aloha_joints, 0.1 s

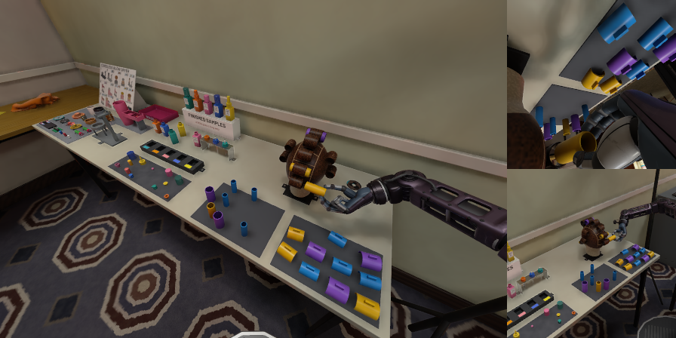R joints 68 69 -85 85 -30 64 -49, 490 -221 915, 51 86 0, -55 33 -76, 21, tips 12 21 104, 20 54 105, 5 55 106, -9 35 47, -18 35 43. Torso joints 609. Base. Head 0 42. Camera 134 -4 1337, 74 0 -67, -1 -100 0
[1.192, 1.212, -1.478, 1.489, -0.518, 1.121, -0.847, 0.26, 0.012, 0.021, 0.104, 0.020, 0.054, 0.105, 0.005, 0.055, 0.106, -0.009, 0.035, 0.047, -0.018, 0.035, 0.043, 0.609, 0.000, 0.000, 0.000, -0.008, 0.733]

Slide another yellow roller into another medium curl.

[1.196, 1.197, -1.476, 1.471, -0.520, 1.142, -0.851, 0.08, 0.013, 0.032, 0.102, 0.019, 0.049, 0.104, 0.005, 0.049, 0.104, -0.009, 0.035, 0.047, -0.018, 0.035, 0.043, 0.609, 0.000, 0.000, 0.000, -0.007, 0.733]
